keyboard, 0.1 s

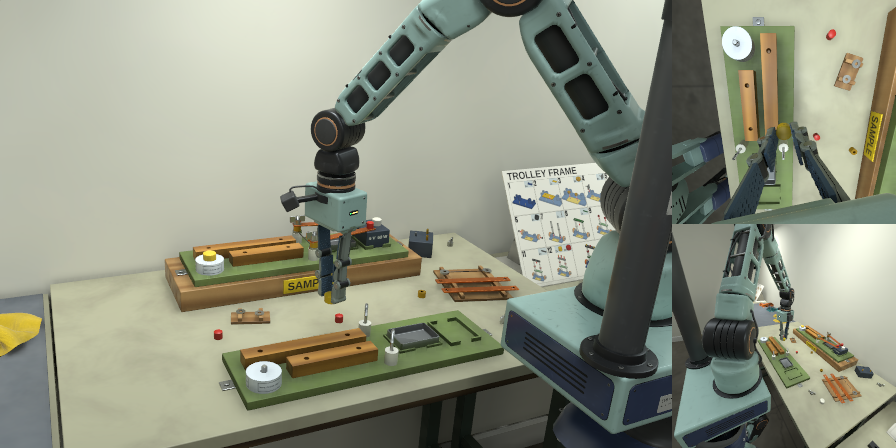R 15 505 1043, 1 100 1, -62 0 78, 24. Base. Camera 627, 1 35 94, 100 -4 0

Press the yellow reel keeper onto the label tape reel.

> a14 r2 s20 x10
